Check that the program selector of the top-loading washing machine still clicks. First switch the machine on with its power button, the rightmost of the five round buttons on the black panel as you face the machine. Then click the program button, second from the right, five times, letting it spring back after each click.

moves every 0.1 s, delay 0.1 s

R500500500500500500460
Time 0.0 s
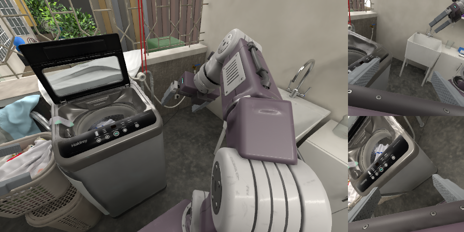C542 R506582354459582540591538516110e525544266 L410582300564532569574499432110e426546236

R496503503501499499460
R489508508501498499460
R481515514502496498460
R474521520503495497460
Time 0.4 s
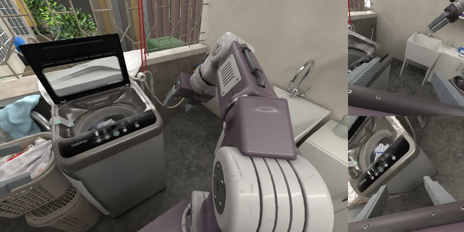C542 R503585357460582540591536518066e526544267 L410582300564532570574499432110e425546237

R468526524504494496460
R464529525505493496463
R463530526505492496500
R464530527505492496500
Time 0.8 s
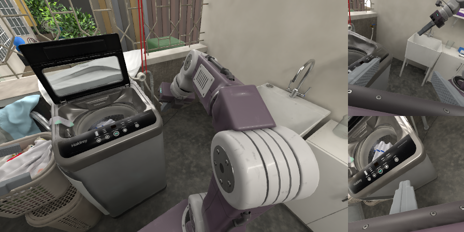C542 R487598368461583541591528530000e527543278 L410582300564532570574499432110e426546236

R464531527506493496500 L501499500
R465532526506493496500
R466533526505492496500
R466534526505492496500
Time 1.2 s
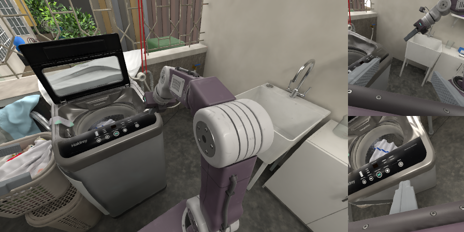C542 R472612379462583542589519542000e522544292 L410582300564532570574499432110e426546236

R467535526506492496500
R468535526506493497500
R470537526506493497500
R472539525505492496500
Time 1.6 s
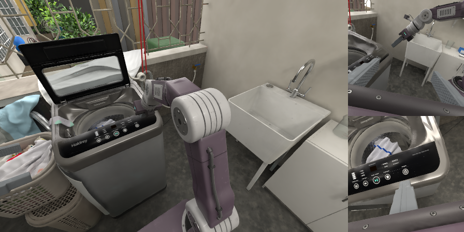C542 R459627390463582544585510552000e512550307 L410582300564532570574499432110e426546236

R475538523505493496500
R480536521505494497500
R485530516505494497500
R491523512504496498500
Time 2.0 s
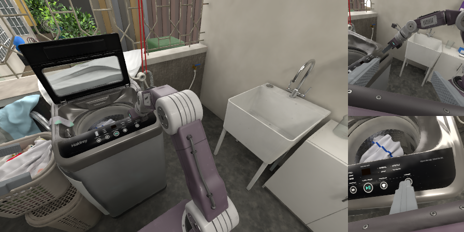C542 R450641398464582544580503560000e505557317 L410582300564532570574499432110e426546236

R495514507502498499500
R499506502501499500500
R501500500
hold
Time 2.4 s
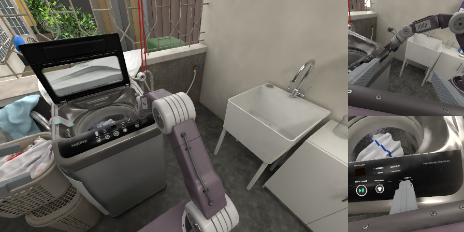C542 R448647401464581545578500563000e502562321 L410582299564532569574499432110e426546236

hold
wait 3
R501498499
hold
hold
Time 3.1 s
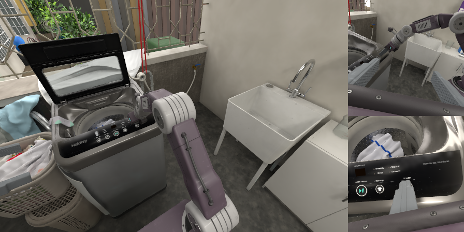C542 R448646401464581546578500563000e502562321 L410582300564532569574499432110e426546236

R501501500
R498508502
R495515505
R494517505
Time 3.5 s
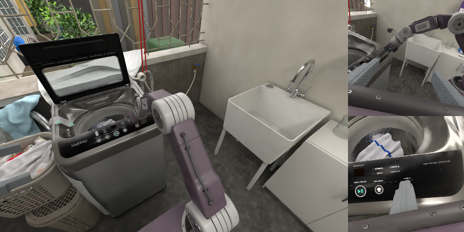C542 R447649402464581546578500563000e502563322 L410582300564532569574499432110e426546236

R496515505
R498512503
R500508502
R500504501
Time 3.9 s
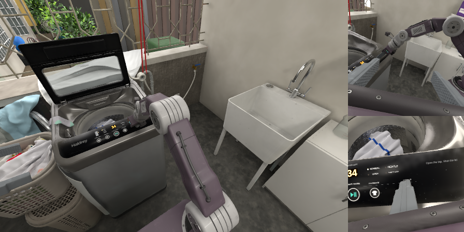C542 R445655404463581546578500563000e499567326 L410582300564532569574499432110e426546236

hold
hold
R501497499
R501491496
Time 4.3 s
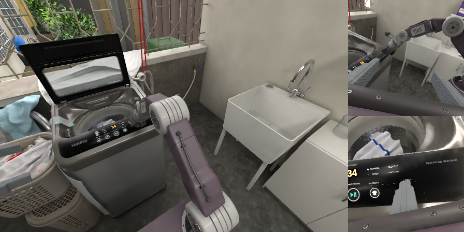C542 R446654404464581546578500563000e499567326 L410582300564532569574499432110e426546236

R495487490500498500500
R486488484500496500500
R476492480500494500500
R468496478500493501500
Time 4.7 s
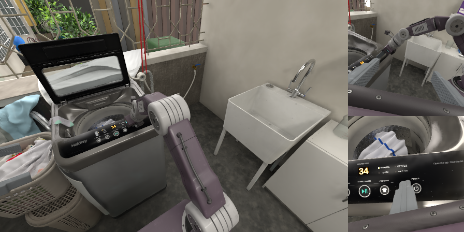C542 R440650398461581544575500566000e498564322 L410582300564532569574499432110e426546236

R471502482500493501500
R478506489500495500500
R488508496500497500500
R496508499
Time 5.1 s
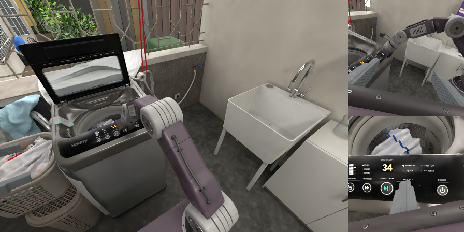C542 R430653393459581541570500572000e494567321 L410582300564532569574499432110e426546236

R499507501
R500507502
R500504502
R500502501
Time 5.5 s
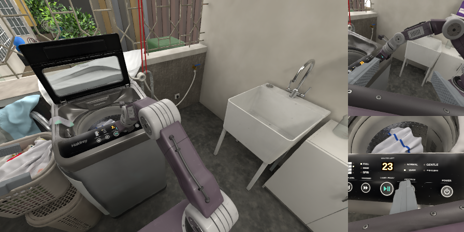C542 R429655394458581541569500572000e493568323 L410582300564532570574499432110e426546237

R501497499
R502491497
R502494498
R501501500
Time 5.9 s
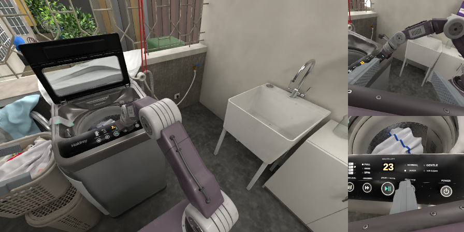C542 R430653393458581541569500572000e494567321 L410582300565532569574499432110e426546236

R500506501
R500506502
R500504502
R500502501
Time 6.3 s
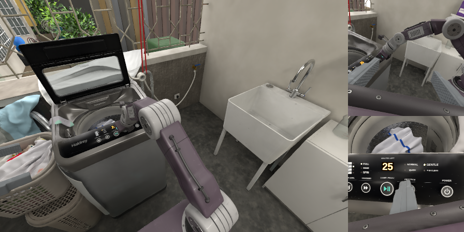C542 R429655394458581541569500572000e493568323 L410582300564532569574499432110e426546237

R502497499
R503491497
R502494498
R501501500
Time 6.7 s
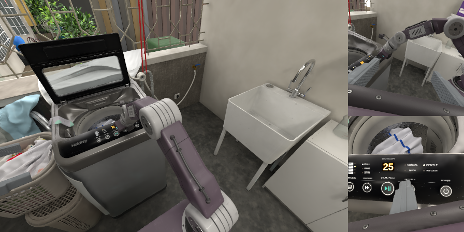C542 R430653393458581541569500572000e494567321 L410582300564532569574499432110e426546236

R500506501
R499507502
hold
R500502501
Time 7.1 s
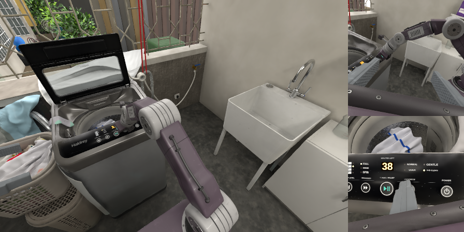C542 R429655394458581541569500572000e493568323 L410582300564532569574499432110e426546236

R501496499
R502491497
R502494498
R501501500
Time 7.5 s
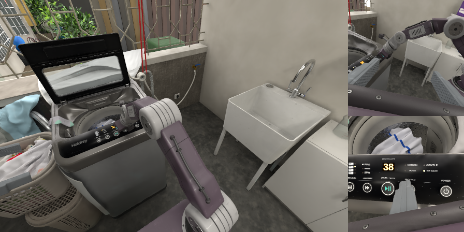C542 R430653393458581541569500572000e494567321 L410582300564532569574499432110e426546236

R500506502
R499507502
R500504501
hold
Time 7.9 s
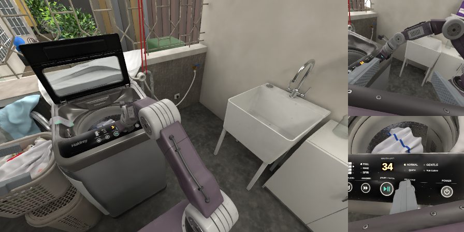C542 R429655394458581541569500572000e493568323 L410582300564532569574499432110e426546237

R501497499
R502491497
R502494498
R501501500
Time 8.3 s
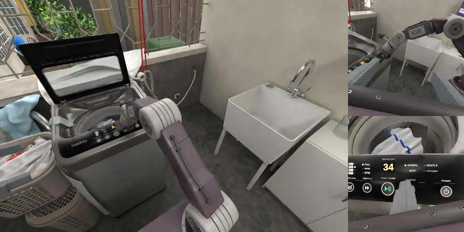C542 R430653393458581541569500572000e494567321 L410582300564532569574499432110e426546236

R500506501
R500507502
R500504501
hold
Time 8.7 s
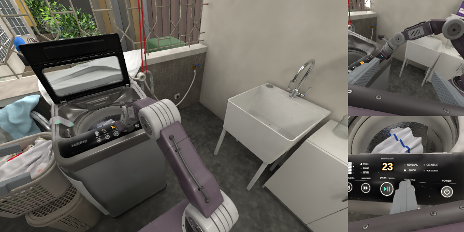C542 R429655394458581541569500572000e493568323 L410582300564532570574499432110e426546237

R501497499
R503491497
R503491497
hold
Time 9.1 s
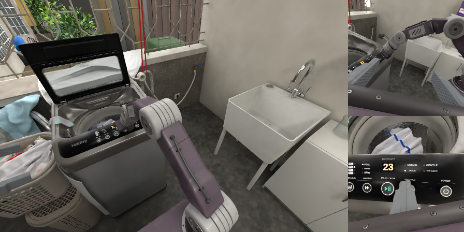C542 R430653393458581541569500572000e494567321 L410582300564532569574499432110e426546236

hold
hold
R503489496
R506479491500500500540
